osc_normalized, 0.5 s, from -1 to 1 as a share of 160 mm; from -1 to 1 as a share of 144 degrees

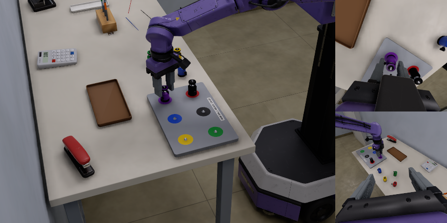R 510 -160 310, 58 59 -55, 79 -59 19, 94. L 676 167 59, 1 0 -100, -93 -37 0, 38. Camera 982 1301 946, -20 -74 -64, -95 30 -5

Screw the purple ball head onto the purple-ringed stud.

[0.000, 0.000, 0.000, 0.000, 0.000, 0.000, -1.00, 0.000, 0.001, -0.001, -0.003, 0.001, 0.415, 0.19]
